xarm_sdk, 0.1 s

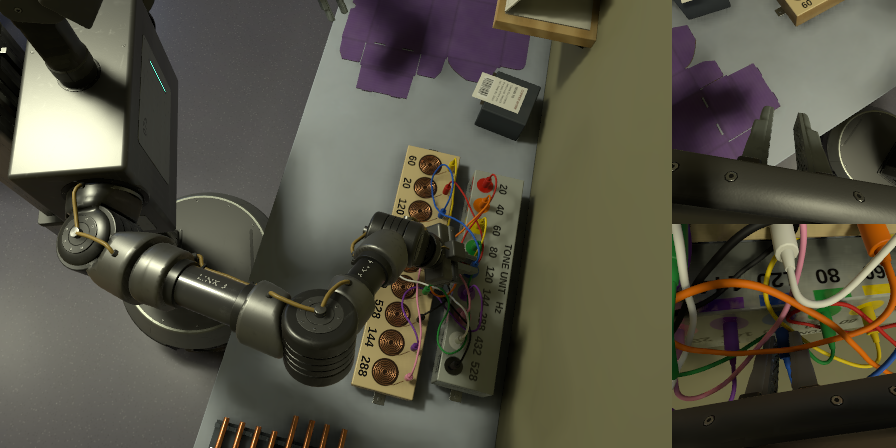R 703 -278 109, 75 -7 -66, 9 100 -1, 13. L 486 291 217, 37 -49 -79, -88 -46 -13, 23. Base. Camera 402 -562 1138, 4 36 -93, 100 -9 0
right.set_servo_cartesian([703.3, -278.3, 108.7, -179.5, 48.6, 175.1])
right.set_gripper_position(97)
left.set_servo_cartesian([486.3, 291.3, 216.8, -170.8, -36.7, -68.0])
left.set_gripper_position(174)
base.move(0.0, 0.0, 0.0)

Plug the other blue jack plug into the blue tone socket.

right.set_servo_cartesian([704.5, -277.9, 91.2, -179.9, 48.0, 175.0])
right.set_gripper_position(0)
left.set_servo_cartesian([487.9, 291.1, 216.2, -170.9, -36.6, -67.9])
